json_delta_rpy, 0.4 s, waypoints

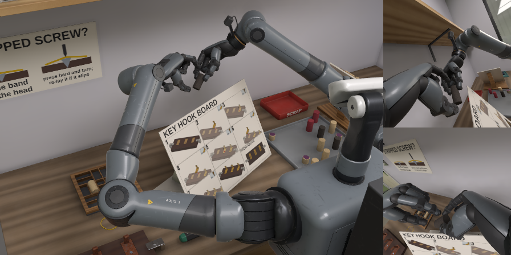R 618 74 1108, -39 64 -67, 92 21 -33, 9, tips 17 27 123, 25 61 125, 6 45 63, -14 43 56. L 605 120 1124, 13 -68 -72, -52 57 -63, 39, tips 17 -9 124, 27 -84 125, 6 -44 75, -13 -40 67. Base. Camera -441 627 1793, 72 -35 -60, -43 -90 1

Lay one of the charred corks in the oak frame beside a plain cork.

{"right": {"position": {"x": 0.6, "y": -0.5, "z": -0.2}, "rotation": {"roll": 0.0, "pitch": -0.1, "yaw": -0.2}, "grip": 0.00, "thumb": {"thumb_x": 2.1, "thumb_y": 11.1, "thumb_z": -2.5}, "index": {"index_x": -1.0, "index_y": -10.1, "index_z": -2.9}, "middle": {"middle_x": 0.0, "middle_y": 0.0, "middle_z": -0.1}, "ring": {"ring_x": 0.2, "ring_y": -0.4, "ring_z": 0.4}}, "left": {"position": {"x": 4.2, "y": -18.7, "z": -16.6}, "rotation": {"roll": -0.5, "pitch": 0.2, "yaw": 0.2}, "grip": 0.36, "thumb": {"thumb_x": 0.0, "thumb_y": -3.0, "thumb_z": 0.0}, "index": {"index_x": 0.0, "index_y": 4.0, "index_z": 0.0}, "middle": {"middle_x": 0.0, "middle_y": 0.1, "middle_z": -1.3}, "ring": {"ring_x": -0.1, "ring_y": 0.0, "ring_z": -0.3}}}
